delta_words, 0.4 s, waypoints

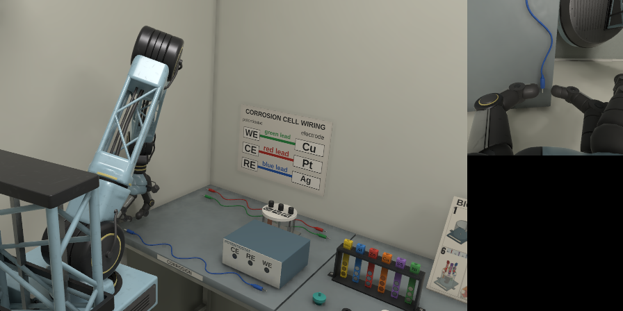R -318 733 1439, -7 99 -10, -61 -12 -79, 20, tips 0 -23 158, 30 124 157, 0 21 160, -30 124 157. Base. Camera 1597, 2 31 95, 100 -5 0

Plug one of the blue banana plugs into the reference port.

R left 12 down 57 away 5 ccw 3 close 1t500500500i500500500m500501500r500500500 B500500500
